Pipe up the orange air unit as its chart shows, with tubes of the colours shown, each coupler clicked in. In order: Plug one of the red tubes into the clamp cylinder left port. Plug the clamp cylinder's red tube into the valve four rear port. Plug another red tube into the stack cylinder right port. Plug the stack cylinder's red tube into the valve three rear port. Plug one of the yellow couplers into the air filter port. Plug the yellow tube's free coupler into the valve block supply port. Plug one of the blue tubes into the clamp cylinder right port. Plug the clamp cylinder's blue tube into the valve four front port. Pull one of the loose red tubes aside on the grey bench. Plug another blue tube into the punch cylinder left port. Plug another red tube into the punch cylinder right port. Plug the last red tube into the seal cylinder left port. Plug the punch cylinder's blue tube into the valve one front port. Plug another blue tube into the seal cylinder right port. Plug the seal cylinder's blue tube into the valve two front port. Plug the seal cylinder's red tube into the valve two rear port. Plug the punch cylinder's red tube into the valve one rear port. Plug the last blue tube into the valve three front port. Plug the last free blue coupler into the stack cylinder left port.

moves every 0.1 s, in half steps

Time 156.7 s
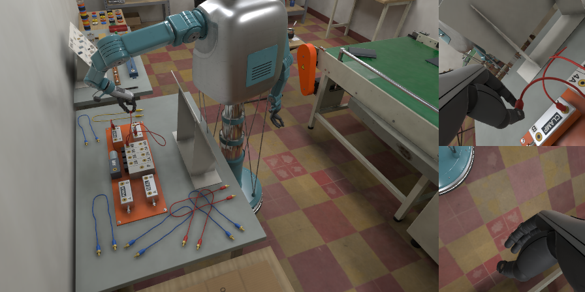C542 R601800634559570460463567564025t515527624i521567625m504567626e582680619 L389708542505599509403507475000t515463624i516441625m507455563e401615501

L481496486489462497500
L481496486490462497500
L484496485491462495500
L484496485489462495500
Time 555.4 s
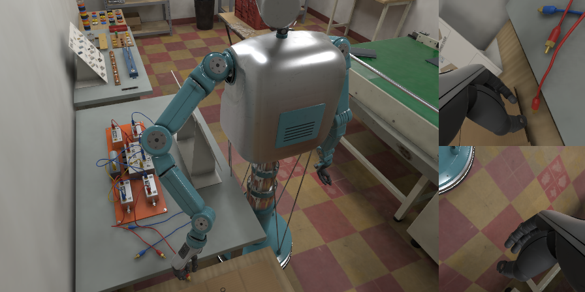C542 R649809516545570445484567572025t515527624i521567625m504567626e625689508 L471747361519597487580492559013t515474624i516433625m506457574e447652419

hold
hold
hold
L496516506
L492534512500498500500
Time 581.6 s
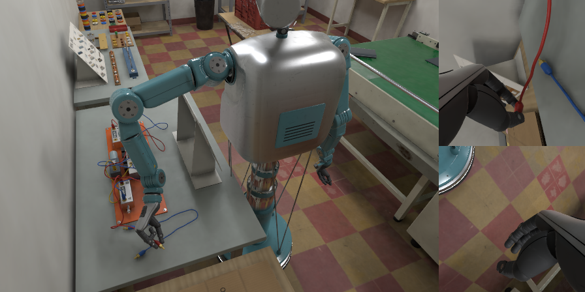C542 R649809516545570445484567572025t515527624i521567625m504567626e625689508 L444733381549573453562509578003t513468624i517444626m506455563e424630437

hold
hold
hold
hold
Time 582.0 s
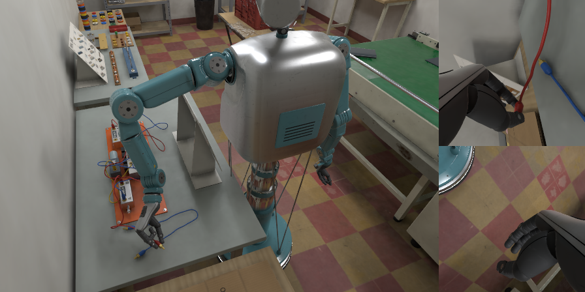C542 R649809516545570445484567572025t515527624i521567625m504567626e625689508 L444733381549573453562509578003t513468624i517444626m506455563e424630437

hold
hold
hold
hold
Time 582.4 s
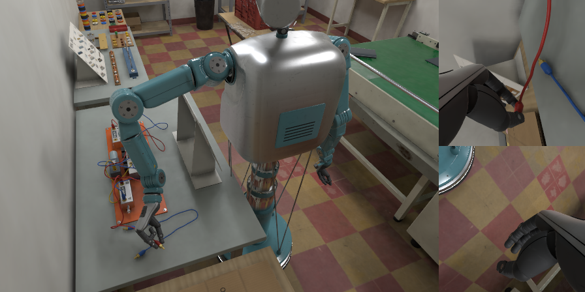C542 R649809516545570445484567572025t515527624i521567625m504567626e625689508 L444733381549573453562509578003t513468624i517444626m506455563e424630437

hold
hold
hold
hold
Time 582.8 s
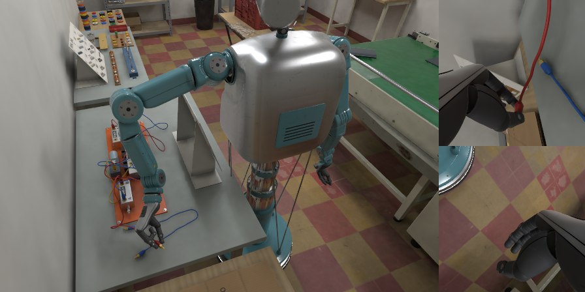C542 R649809516545570445484567572025t515527624i521567625m504567626e625689508 L444733381549573453562509578003t513468624i517444626m506455563e424630437

hold
hold
hold
hold
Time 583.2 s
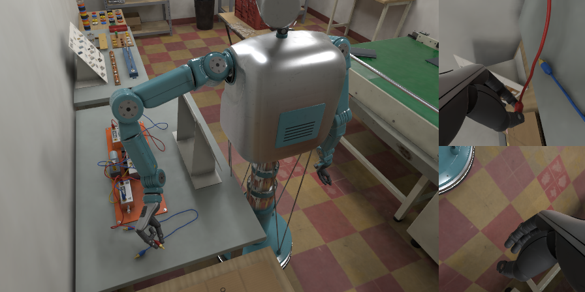C542 R649809516545570445484567572025t515527624i521567625m504567626e625689508 L444733381549573453562509578003t513468624i517444626m506455563e424630437

hold
hold
hold
hold
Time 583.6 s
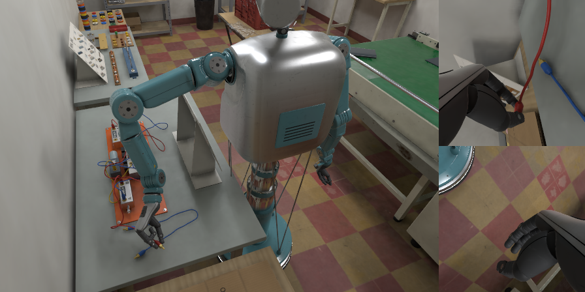C542 R649809516545570445484567572025t515527624i521567625m504567626e625689508 L444733381549573453562509578003t513468624i517444626m506455563e424630437

hold
hold
hold
hold
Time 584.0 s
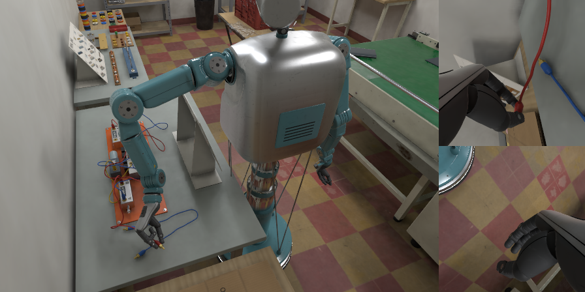C542 R649809516545570445484567572025t515527624i521567625m504567626e625689508 L444733381549573453562509578003t513468624i517444626m506455563e424630437

hold
hold
hold
hold
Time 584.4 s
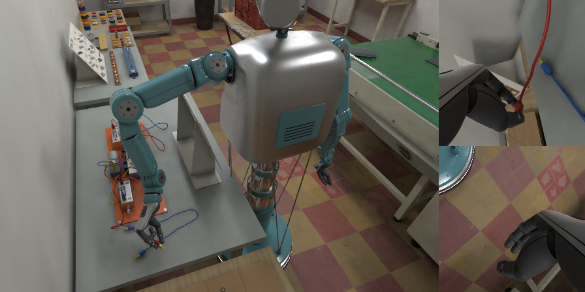C542 R649809516545570445484567572025t515527624i521567625m504567626e625689508 L444733381549573453562509578003t513468624i517444626m506455563e424630437

hold
hold
hold
hold
